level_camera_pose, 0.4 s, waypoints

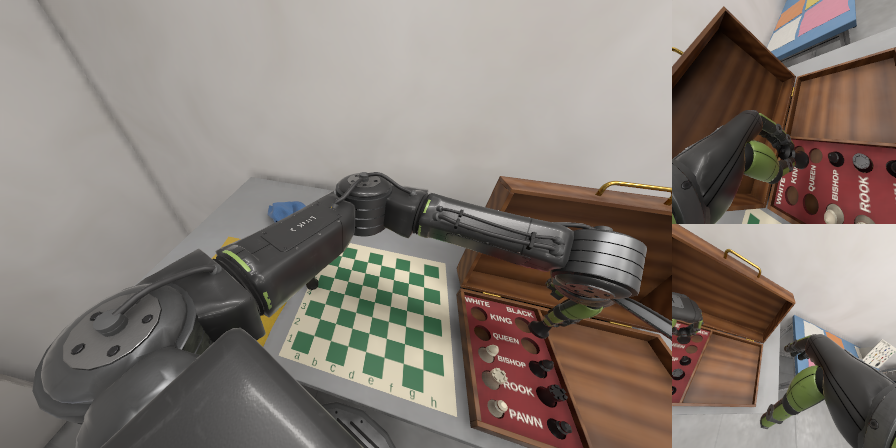R 548 189 -9, 0 100 0, 60 0 80, 96, tips 15 -12 123, 21 106 124, 4 106 125, -13 107 122, -28 104 102. L 402 406 182, 0 100 1, -94 0 -34, 8, tips 15 -33 124, 24 -56 126, 6 -56 125, -10 -43 56, -22 -42 51. Base. Head 37 43. Camera 538, 0 68 73, 100 0 0
R637547248500600500560500580096t500500500i500500500m500500500r500500500l500500500 L600601295500600501406500466008t500500500i500500500m500500500r500500500l500500500 B500500500 E500500

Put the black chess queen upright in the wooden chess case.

L605611293500600501406501466000t501491498i499505499m500504498r500501500l501501501
